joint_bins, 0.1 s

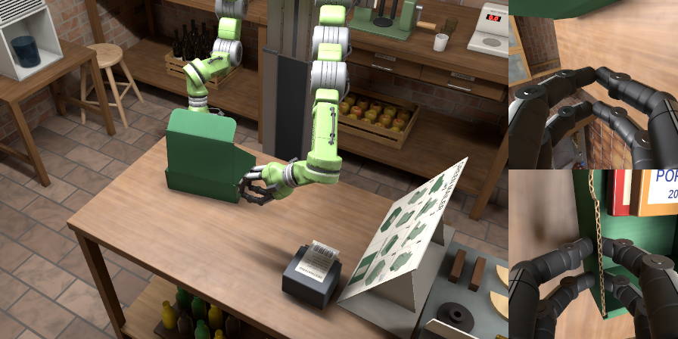R joints -16 -21 35 98 42 -116 43, 453 -75 63, 27 14 -95, 94 19 30, 0, tips 18 -6 145, 18 7 146, -18 8 146, -18 -5 145. L joints 24 45 28 14 96 -128 -64, 645 240 190, 8 -79 -61, 4 62 -79, 0, tips 19 8 146, 18 -5 146, -18 -7 145, -18 6 146. Torso joints 767. Base. Camera 1394 730 1071, -63 -39 -67, -52 85 -1

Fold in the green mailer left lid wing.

124 127 128 129 123 128 141 1 128 128 128 128 128 128 128 128 128 128 128 128 128 128 128 128 128 128 128 0 128 128 128 128 128 128 128 128 128 128 128 128 128 128 128 128
